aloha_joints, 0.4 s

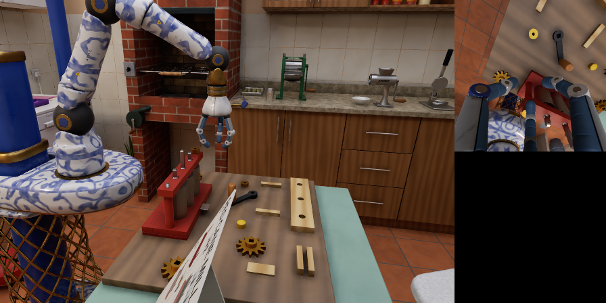R joints -5 18 10 104 -4 59 105, 479 103 188, 0 0 -100, 3 -100 0, 46, tips 0 -31 147, 27 15 147, -27 16 147. Torso joints 525. Base. Camera 688 -783 496, -18 92 -35, 98 20 1
[-0.090, 0.310, 0.182, 1.810, -0.066, 1.030, 1.839, 0.33, 0.000, -0.031, 0.147, 0.027, 0.015, 0.147, -0.027, 0.016, 0.147, 0.525, 0.000, 0.000, 0.000]

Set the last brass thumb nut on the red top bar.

[-0.064, 0.480, 0.268, 1.658, -0.150, 1.020, 1.350, 0.33, 0.000, -0.032, 0.147, 0.027, 0.016, 0.147, -0.028, 0.016, 0.146, 0.525, 0.000, 0.000, 0.000]
